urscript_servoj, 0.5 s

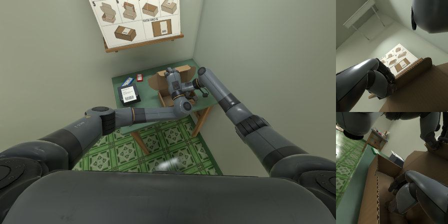R joints 40 22 -29 62 85 -69 -71, 617 -59 825, 1 24 -97, 7 97 24, 26, tips 17 25 123, 25 68 125, 6 68 124, -13 40 67. L joints 49 17 -83 72 -50 -99 111, 634 8 1011, 87 36 -33, -30 -13 -94, 0, tips 16 -39 122, 24 -53 124, 6 -53 125, -14 -43 56. Torso joints 705. Base. Head 2 58. Camera 117 2 1445, 53 2 -85, 3 -100 0
servoj([0.7016, 0.3797, -0.5078, 1.0788, 1.4793, -1.1963, -1.2448]) # right
rq_move(185) # right
set_thumb([0.017, 0.025, 0.123]) # right
set_index([0.025, 0.068, 0.125]) # right
set_middle([0.006, 0.068, 0.124]) # right
set_ring([-0.013, 0.040, 0.067]) # right
servoj([0.8592, 0.2998, -1.4409, 1.2512, -0.8808, -1.7262, 1.9456]) # left
rq_move(255) # left
set_thumb([0.016, -0.039, 0.122]) # left
set_index([0.024, -0.053, 0.124]) # left
set_middle([0.006, -0.053, 0.125]) # left
set_ring([-0.014, -0.043, 0.056]) # left
set_torso([0.705])
set_base([0.000, 0.000, 0.0000])
set_head([0.0318, 1.0156])

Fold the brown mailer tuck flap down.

servoj([0.7089, 0.3736, -0.5071, 1.0589, 1.4829, -1.1963, -1.2549]) # right
rq_move(182) # right
set_thumb([0.017, 0.024, 0.123]) # right
servoj([0.8445, 0.2547, -1.4655, 1.1073, -0.9016, -1.6968, 2.0389]) # left
set_thumb([0.019, -0.052, 0.118]) # left
set_index([0.023, -0.047, 0.121]) # left
set_middle([0.006, -0.040, 0.119]) # left
set_base([0.000, 0.000, -0.0002])
set_head([0.0299, 1.0146])
